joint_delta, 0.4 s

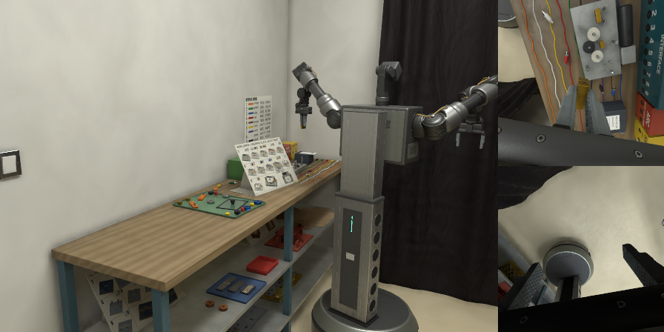R joints 124 28 -124 91 -73 29 148, 572 -277 254, -1 0 -100, 0 -100 0, 110. L joints -1 135 -28 93 -58 43 89, 317 682 319, 0 0 -100, 10 100 0, 13. Torso joints 763. Base. Camera -1903 -985 612, 70 69 -20, 70 -71 0

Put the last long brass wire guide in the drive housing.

R498498501498500500501500 L507500496502499499498487 B512500486
